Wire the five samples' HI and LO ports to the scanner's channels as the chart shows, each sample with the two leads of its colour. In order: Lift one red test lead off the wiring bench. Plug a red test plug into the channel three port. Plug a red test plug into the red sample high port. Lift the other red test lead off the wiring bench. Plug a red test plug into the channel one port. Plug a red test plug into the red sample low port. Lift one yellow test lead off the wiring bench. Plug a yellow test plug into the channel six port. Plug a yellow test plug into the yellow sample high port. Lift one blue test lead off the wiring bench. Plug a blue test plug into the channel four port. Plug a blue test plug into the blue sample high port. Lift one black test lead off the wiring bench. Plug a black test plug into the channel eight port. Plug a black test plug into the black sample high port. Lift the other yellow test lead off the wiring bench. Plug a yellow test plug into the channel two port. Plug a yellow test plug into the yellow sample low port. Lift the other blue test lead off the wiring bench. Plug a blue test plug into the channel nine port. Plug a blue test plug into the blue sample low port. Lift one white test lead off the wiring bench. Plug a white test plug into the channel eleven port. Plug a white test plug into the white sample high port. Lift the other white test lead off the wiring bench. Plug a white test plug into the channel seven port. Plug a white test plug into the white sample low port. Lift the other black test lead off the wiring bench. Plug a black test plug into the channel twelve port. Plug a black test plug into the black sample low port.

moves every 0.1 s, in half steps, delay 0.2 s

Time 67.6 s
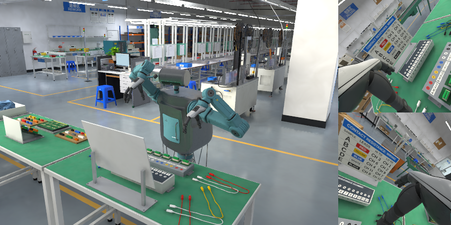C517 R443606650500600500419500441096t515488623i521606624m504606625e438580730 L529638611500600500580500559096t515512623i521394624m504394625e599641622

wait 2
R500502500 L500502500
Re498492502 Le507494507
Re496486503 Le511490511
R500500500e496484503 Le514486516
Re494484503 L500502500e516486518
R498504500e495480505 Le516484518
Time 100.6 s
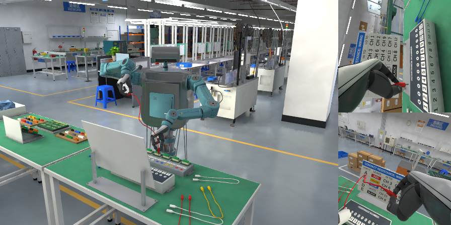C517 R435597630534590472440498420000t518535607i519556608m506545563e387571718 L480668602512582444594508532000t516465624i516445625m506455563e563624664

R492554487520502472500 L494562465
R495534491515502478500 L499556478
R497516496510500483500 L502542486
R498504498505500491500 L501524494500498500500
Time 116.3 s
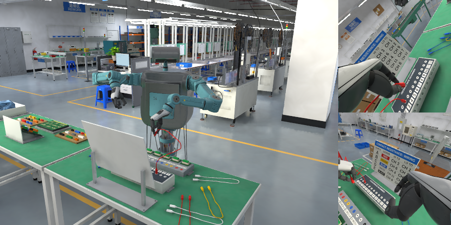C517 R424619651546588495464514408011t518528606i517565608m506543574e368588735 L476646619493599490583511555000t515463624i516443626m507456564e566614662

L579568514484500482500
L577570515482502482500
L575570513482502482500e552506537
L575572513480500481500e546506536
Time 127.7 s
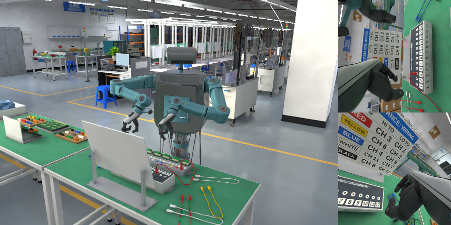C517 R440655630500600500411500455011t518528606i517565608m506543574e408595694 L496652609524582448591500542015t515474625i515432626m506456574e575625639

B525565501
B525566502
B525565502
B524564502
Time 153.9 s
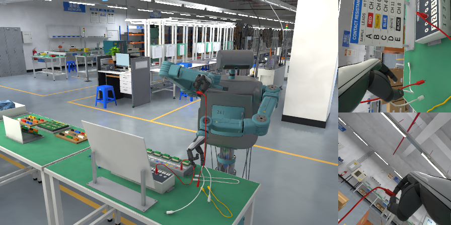C517 R526572548454557432468418453000t518536606i519557608m506545562e494558631 L532665554525582448590500543015t515474625i515432626m506456574e615622582

hold
hold
hold
hold
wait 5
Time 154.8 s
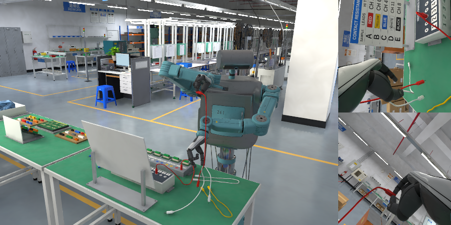C517 R526572548454557432468418453000t518536606i519557608m506545562e494558631 L532665554525582448590500543015t515474625i515432626m506456574e615622582

hold
hold
hold
hold
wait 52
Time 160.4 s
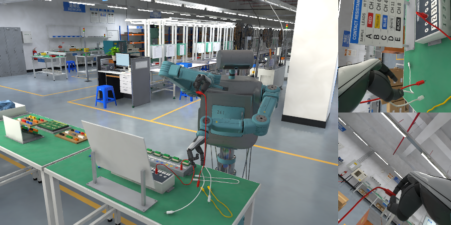C517 R526572548454557432468418453000t518536606i519557608m506545562e494558631 L532665554525582448590500543015t515474625i515432626m506456574e615622582

hold
L504502500500510500500
L510506499500520500500
L523514497500528500500
L535522494500532500500
L543528491500534500500
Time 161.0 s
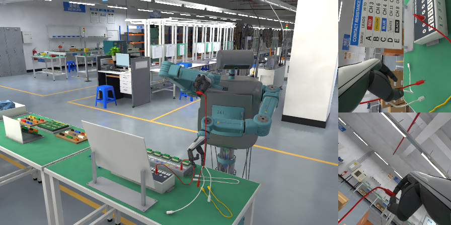C517 R526572548454557432468418453000t518536606i519557608m506545562e494558631 L533665554521582447593500537015t515474625i515432626m506456574e618622580

L547530492500534500500
L545528493502534500500
L537522494502532500500
L525514495500526500500
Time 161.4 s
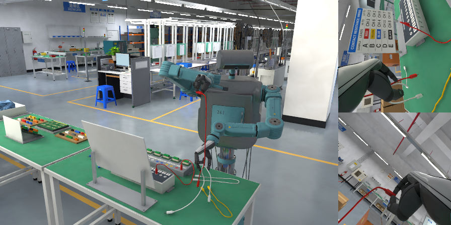C517 R526572548454557432468418453000t518536606i519557608m506545562e494558631 L541671552508582443599500514015t515474625i515432626m506456574e633624576

L512506497500518500500
L504502498500510500500
hold
hold
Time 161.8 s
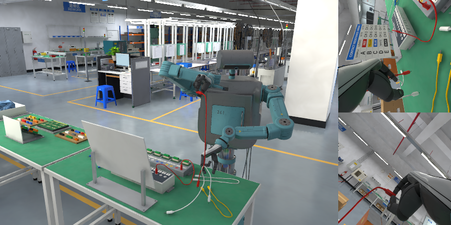C517 R526572548454557432468418453000t518536606i519557608m506545562e494558631 L546674552497582442600500495015t515474625i515432626m506456574e643623574

hold
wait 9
Ri504482486
hold
hold
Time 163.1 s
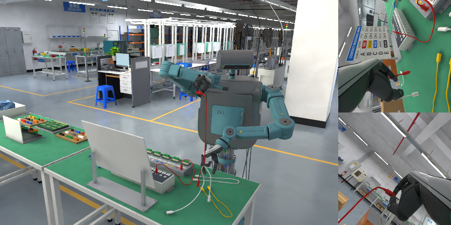C517 R526572548454557432468418453000t518536606i519557608m506545562e494558631 L546674552496582442600500493015t515474625i515432626m506456574e643623573

hold
hold
hold
hold
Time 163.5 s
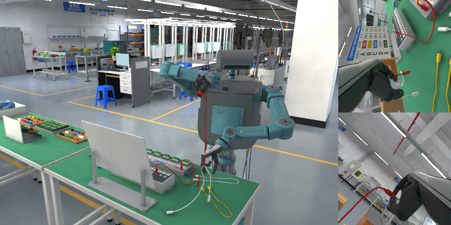C517 R526572548454557432468418453000t518535606i519556608m506545562e494558631 L546674552496582442600500493015t515474625i515432626m506456574e643623573

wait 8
L499524490496500502500
L499550478491500505500
L500570470489500509500
L500576464487500510500e497546524
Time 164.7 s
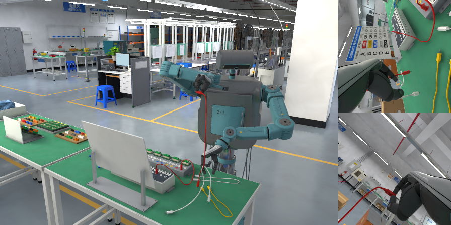C517 R526572548454557432468418453000t518535606i519556608m506545562e494558631 L546675551495581442600501493015t515474625i515432626m506456574e643624574

L499576456487500508500
L496570449489500507500
L496550451494500503500
L497530459
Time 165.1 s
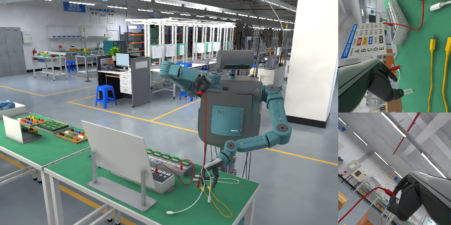C517 R526572548454557432468418453000t518535606i519556608m506545562e494558631 L546689544491576436600505493015t515474625i515432626m506456574e642633579

L497512475
L499504490
hold
hold
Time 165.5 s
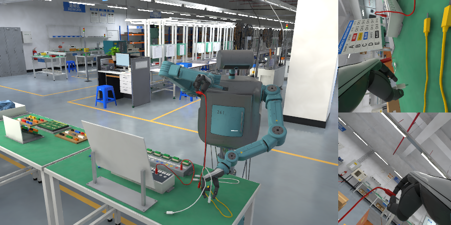C517 R526572548454557432468418453000t518535606i519556608m506545562e494558631 L545698534490573433600507493015t515474625i515432626m506456574e638636581

hold
hold
hold
hold
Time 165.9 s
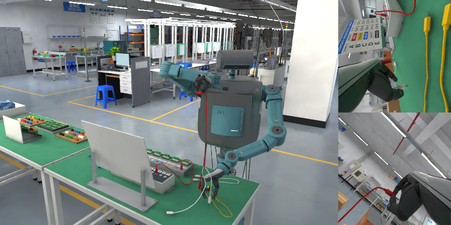C517 R526572548454557432468418453000t518535606i519556608m506545562e494558631 L545698534490573433599507493015t515474625i515432626m506456574e638636581

hold
hold
hold
hold
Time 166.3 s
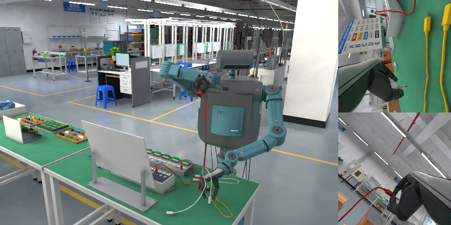C517 R526572548454557432468418453000t518535606i519556608m506545562e494558631 L545698534490573433599507493015t515474625i515432626m506456574e638636581

hold
hold
hold
hold
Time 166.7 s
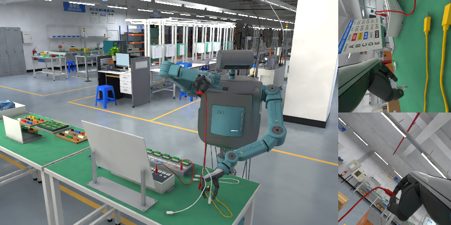C517 R526572548454557432468418453000t518535606i519556608m506545562e494558631 L545698534490573433599507493015t515474625i515432626m506456574e638636581

L501502492504498500500
L502504486506498501500
L499502488506498501500
hold
hold
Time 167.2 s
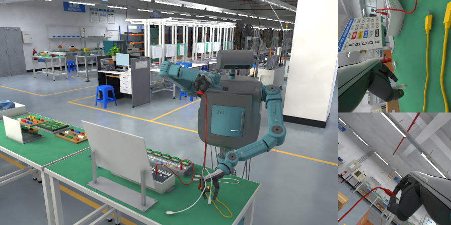C517 R526572548454557432468418453000t518535606i519556608m506545562e494558631 L545698533490575434600507494015t515474625i515432626m506456574e637635581

hold
hold
hold
hold
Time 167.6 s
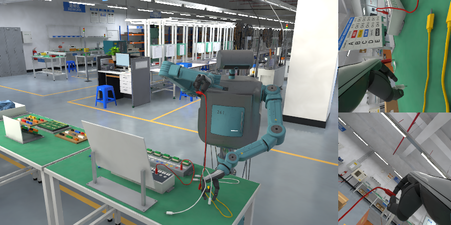C517 R526572548454557432468418453000t518535606i519556608m506545562e494558631 L545699532491576435600508494015t515474625i515432626m506456574e636634580

hold
hold
hold
hold
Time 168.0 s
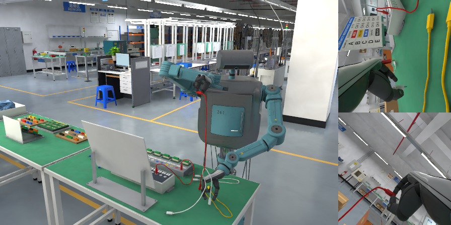C517 R526572548454557432468418453000t518535606i519556608m506545562e494558631 L545699532491576435600508494015t515474625i515432626m506456574e637634580

hold
hold
hold
hold
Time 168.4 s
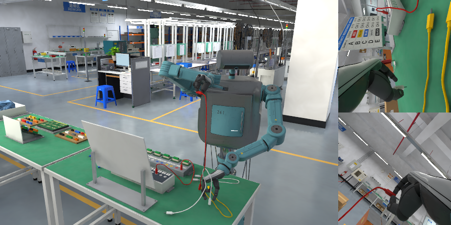C517 R526572548454557432468418453000t518535606i519556608m506545562e494558631 L545699532491576435600508494015t515474625i515432626m506456574e637634580

L499500492500502500500
L500500486
L499500488500502498500
hold
hold
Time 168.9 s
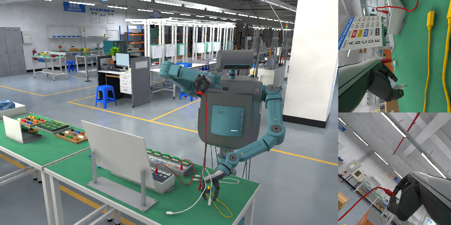C517 R526572548454557432468418453000t518535606i519556608m506545562e494558631 L545699531490576435600508494015t515474625i515432626m506456574e636633580

hold
hold
hold
hold
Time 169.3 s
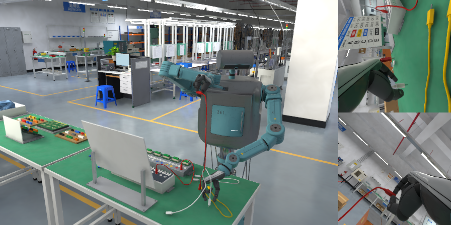C517 R526572548454557432468418453000t518535606i519556608m506545562e494558631 L545699530491576436600507493015t515474625i515432626m506456574e635633579

hold
hold
L498502498496506502500t500494500i500506500
L497504494492510501500
L499506494t500494500i500506500
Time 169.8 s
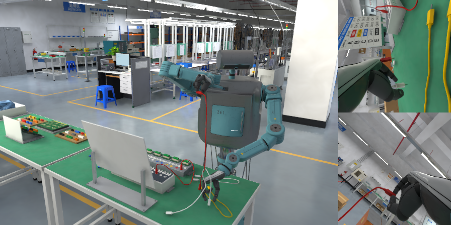C517 R526572548454557432468418453000t518535606i519556608m506545562e494558631 L545699530490576435600507493014t515474625i515432626m506456574e635633579

L498502498498502500500t501495500i501507500
Lt501495500i501506500
Lt500495500i501507500
L500500500t500496498i500506498
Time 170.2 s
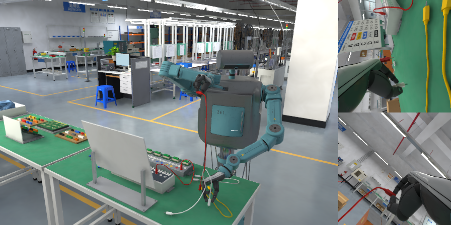C517 R526572548454557432468418453000t518535606i519556608m506545562e494558631 L544699529487573433599507488003t515466625i516441626m506456574e635633580

Lt501486495i502515494m500500498
Lt502477490i504523489m500500497
Lt503474489i505525488m500500497
Lt503474489m500500497
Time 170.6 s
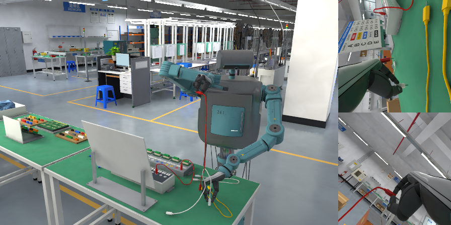C517 R526572548454557432468418453000t518535606i519556608m506545562e494558631 L544699529487573433599507488000t515465624i516444626m506456573e635633580

Lm500500497
Lm500500497
Lt505475489m500500497
hold
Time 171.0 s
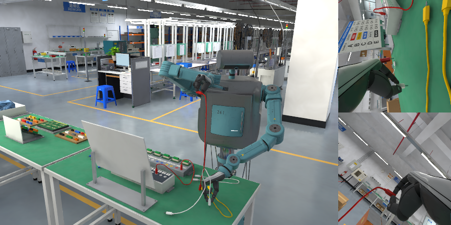C517 R526572548454557432468418453000t518535606i519556608m506545562e494558631 L544699529487573433599507488000t514464624i516444625m506456569e635633580

Lt505475490m500500497
hold
hold
Lm500499497
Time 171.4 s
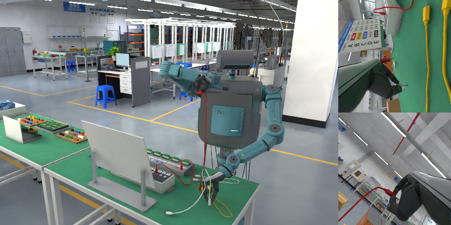C517 R526572548454557432468418453000t518535606i519556608m506545562e494558631 L544699529487573433599507488000t515464624i516444625m506456567e635633580

R500488500 L502500500
R500470500 L504500502
R500456500 L507500505
R500452500 L509500507
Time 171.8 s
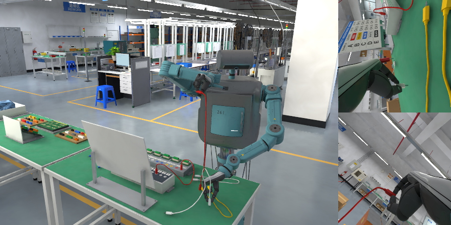C517 R526570548454557432468418453000t518535606i519556608m506545562e494558631 L544699529487573433599507488000t515464624i516444625m507455563e635633580

R500452500e507478511 L509500507
R502452500e508476513 L507500507
R500452502 L505500505
R500452500 L507500505
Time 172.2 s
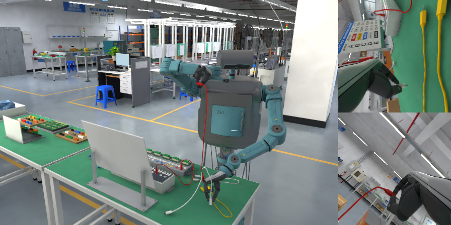C517 R526561548454557432468418453000t518535606i519556608m506545562e495554633 L546699530487573433599507488000t515464624i516444625m507455563e637634580

R500452500 L507500505
R502452500 L507500507
R502454500 L507500507
R500452500e511480509 L507500507
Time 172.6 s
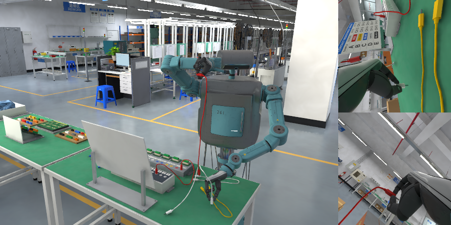C517 R526551548454557432468418453000t518535606i519556608m506545562e496551635 L547699531487573433599507488000t515464624i516444625m507455563e640635580

R500452500e513478510 L507500507
R500452502 L509500507
R500452502 L507500507
R500454500 L507500505
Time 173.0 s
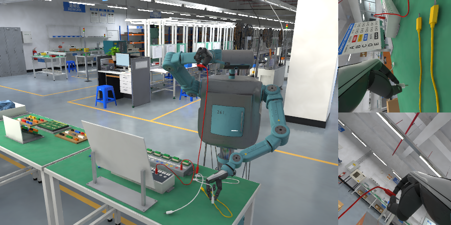C517 R526540548454557432468418453000t518535606i519556608m506545562e499547637 L549699533487573433599507488000t515464624i516444625m507455563e642635580

R500452500 L507500505
R500452500 L507500507t503474489i505526488
R500452500 L507500507
R500452500e519482506 L507500507
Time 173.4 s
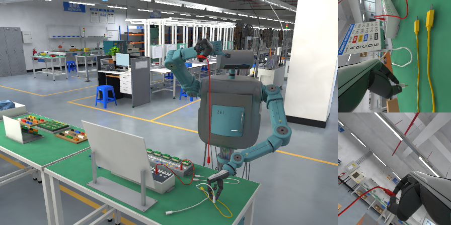C517 R526531548454557432468418452000t518535606i519556608m506545562e501544638 L551699534487573433599507488000t515464624i516444625m507455563e644636580

R500462500e517484508 L505500505
L504500502
R500496500
hold
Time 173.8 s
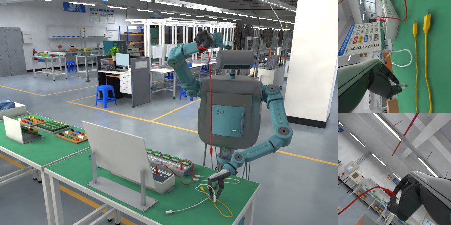C517 R526522548454558433467418452000t518535606i519556608m506545562e505541639 L552699536487573433599507488000t514464624i516444626m507455563e646636580

hold
hold
hold
hold
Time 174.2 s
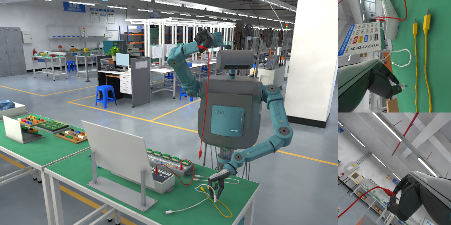C517 R526521548454557432468418453000t518535606i519556608m506545562e505541639 L552699536487573433599507488000t513464624i516444626m507455563e646636580

hold
hold
hold
hold
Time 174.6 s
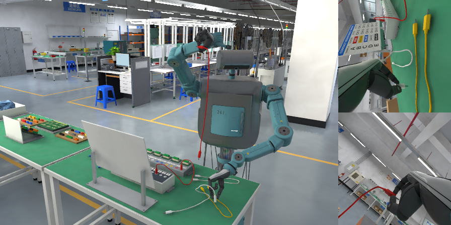C517 R526521548454557432468418453000t518535606i519556608m506545562e505541639 L552699536487573433599507488000t513464624i516444626m507455563e646636580

hold
hold
hold
hold
